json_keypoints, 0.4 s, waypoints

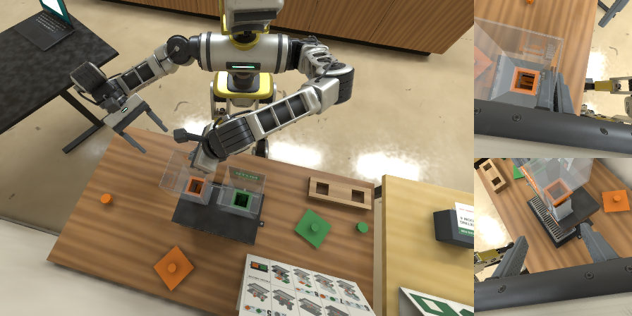R 401 -256 378, 41 58 -71, 82 -58 0, 78. L 458 -125 395, -12 -56 -82, -98 21 0, 3. Base. Camera 683 8 933, -38 -2 -92, -5 100 -1
{"right": {"points": [352.3, -325.0, 462.7, 361.3, -227.5, 377.9, 441.1, -283.6, 378.0]}, "left": {"points": [472.7, -57.2, 492.7, 447.3, -122.4, 394.6, 469.5, -127.1, 394.6]}, "base": [0.0, 0.0, 0.000]}

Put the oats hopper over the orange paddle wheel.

{"right": {"points": [351.0, -325.2, 462.4, 360.8, -227.3, 378.1, 440.4, -283.8, 378.3]}, "left": {"points": [472.4, -56.7, 475.4, 447.8, -121.9, 377.2, 467.3, -126.1, 377.2]}, "base": [-0.4, 0.0, 0.000]}
